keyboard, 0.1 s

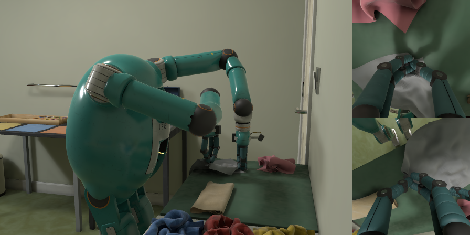R 122 412 1430, -1 100 -1, 59 2 81, 0, tips 0 -5 146, 12 7 147, -12 3 146. L 259 461 1489, 1 100 0, -10 0 -99, 0, tips 0 7 146, 12 -5 147, -12 0 146. Base. Camera 1299, 0 17 98, 100 1 0

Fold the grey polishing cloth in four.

R> d1 r3 s1 q1 L> r5 w1 q1
